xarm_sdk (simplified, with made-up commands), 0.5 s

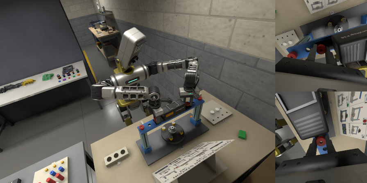R 452 -1 1052, 0 0 -100, 100 -7 0, 28. L 449 239 1053, 0 0 -100, -50 -87 0, 28. Base. Camera 907 -229 1685, -75 24 -61, 41 90 -16
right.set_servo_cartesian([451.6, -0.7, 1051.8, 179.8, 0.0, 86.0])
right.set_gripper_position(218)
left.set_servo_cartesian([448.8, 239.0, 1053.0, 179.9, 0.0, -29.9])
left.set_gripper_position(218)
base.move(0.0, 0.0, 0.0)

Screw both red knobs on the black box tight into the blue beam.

right.set_servo_cartesian([451.4, -1.5, 1051.8, 180.4, 0.1, 88.0])
right.set_gripper_position(303)
left.set_servo_cartesian([448.9, 238.9, 1053.1, 179.9, 0.0, -28.0])
left.set_gripper_position(303)
base.move(-0.2, -0.1, 0.0)
